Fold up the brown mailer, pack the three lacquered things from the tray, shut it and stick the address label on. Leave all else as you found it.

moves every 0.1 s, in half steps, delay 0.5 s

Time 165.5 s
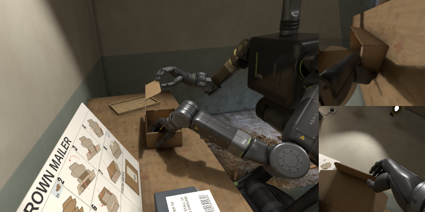C523 R500560464424545453448415502032t515528624i521577625m503572626r487572622l473570610e578591553 L493609416437578498491490401009t519460623i520435625m505437625r488440621l473438609e582590357

R484504552480494450500i500497500 L527452479524456476500i500503500l500499500
R484504550480492452500i500497500 L517462478529458475500i500503500
R484506550480492452500 L507468477533460475500
R480506550480494452500 L503472478535460475500
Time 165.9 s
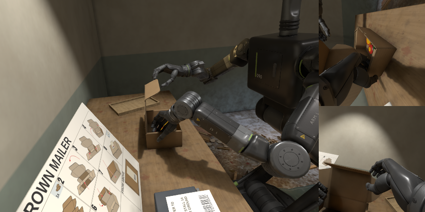C523 R497562475445560442422438510033t515524624i521574625m504570625r488571622l473573609e578575566 L498596414442581493506496400031t516474624i521426625m505431625r488431622l473429609e581588355

R466512548479494454500 L498474479537462476500
R448518540480494458500 L496476478537464476500
R429524520488496473500 L495478477536464478500
R418526500 L493480475538464478500
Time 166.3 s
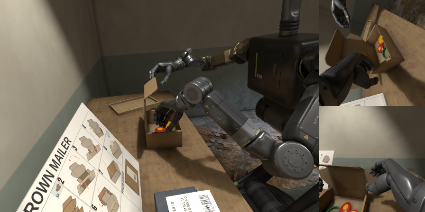C523 R494564485471566431405470512031t515524624i521570625m504570625r488571622l473573609e581559575 L503588410459591495536511407031t515476625i521430626m505430625r488430622l473428609e581588354

R444518491 L493480475538464478500
L495478475539464477500
L498478479537464476500e505512516
L499480477537464476500e505514518
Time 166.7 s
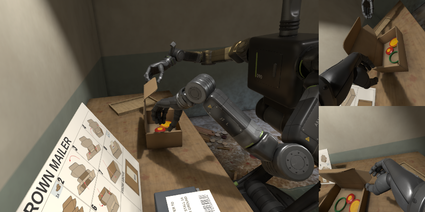C523 R484567493491562422401499511031t515524624i521570625m504570625r488571622l473573609e576558573 L502583407475596511561525425031t515476625i521430626m505430625r488430622l473428609e582590355

L497482476536464478500
L497482476536464478500
L496480478538464478500
L496480478538464478500
